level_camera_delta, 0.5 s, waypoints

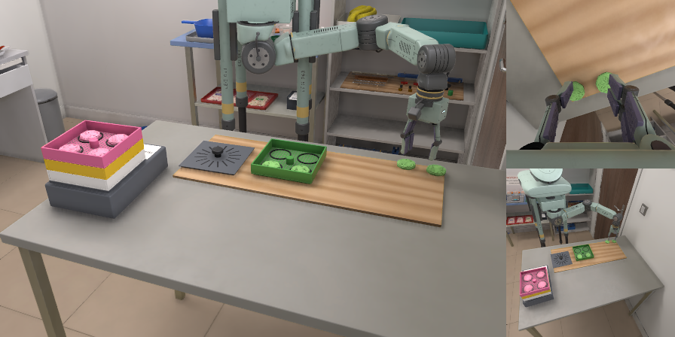R 432 578 1119, 0 100 0, -73 0 69, 60. Base. Camera 656, -1 49 87, 100 2 0

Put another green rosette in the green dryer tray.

R554528500500488500500 B500500500
